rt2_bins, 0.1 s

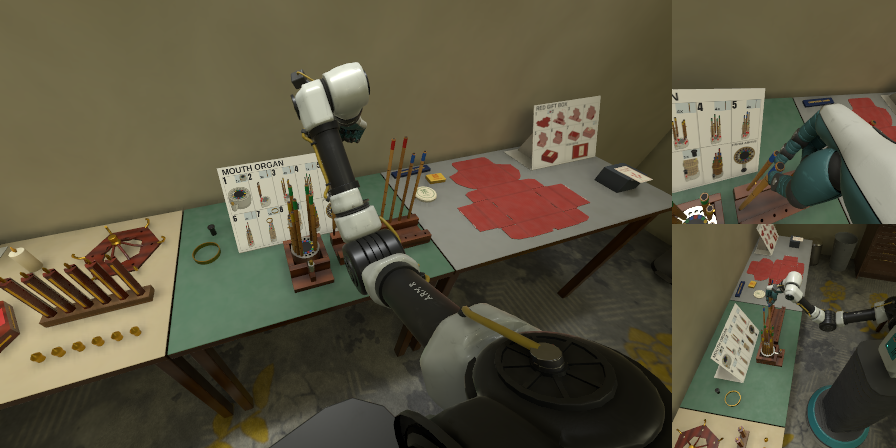R 605 -381 410, 21 15 -97, 60 -80 0, 1, tips 15 34 124, 16 55 126, 7 45 63, -10 42 56, -22 42 51. Base. Head -32 44. Camera 62 -47 762, 61 -38 -70, -53 -85 0

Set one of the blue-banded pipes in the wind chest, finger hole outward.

0 134 134 128 128 128 151 255 128 128 128 128 128 128 128 128 128 128 128 128 128 128 128 128 128 128 128 128
